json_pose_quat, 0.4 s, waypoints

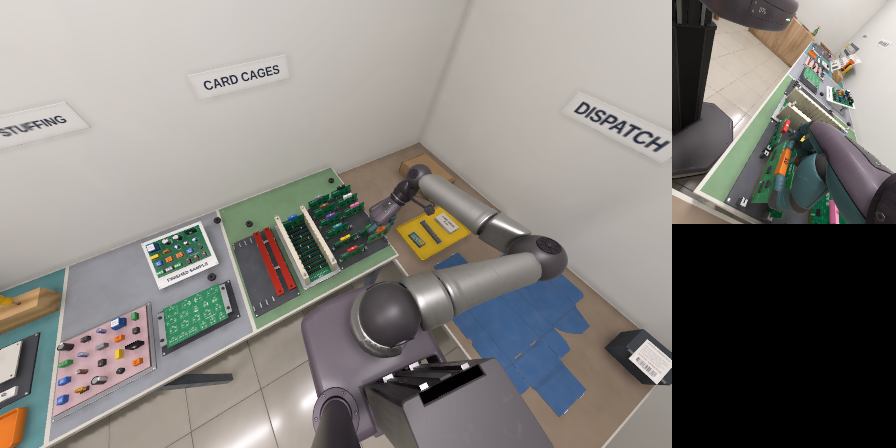R 361 -173 120, 0 2 -100, -15 99 2, 22, tips 17 21 107, 17 71 108, 6 44 67, -9 40 59, -21 40 54. Base. Camera 7 127 824, 52 -19 -84, -34 -94 0
{"arm": {"position": [0.361, -0.173, 0.120], "rotation": [0.001, -0.076, 0.997, 0.009], "gripper": 0.022, "thumb": [0.017, 0.021, 0.107], "index": [0.017, 0.071, 0.108], "middle": [0.006, 0.044, 0.067], "ring": [-0.009, 0.040, 0.059], "little": [-0.021, 0.040, 0.054]}, "base": [0.000, 0.000, 0.000]}

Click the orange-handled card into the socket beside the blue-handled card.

{"arm": {"position": [0.414, -0.090, 0.174], "rotation": [0.000, -0.076, 0.997, 0.010], "gripper": 0.007, "thumb": [0.017, 0.029, 0.104], "index": [0.018, 0.064, 0.105], "middle": [0.006, 0.044, 0.064], "ring": [-0.010, 0.041, 0.057], "little": [-0.021, 0.041, 0.052]}}
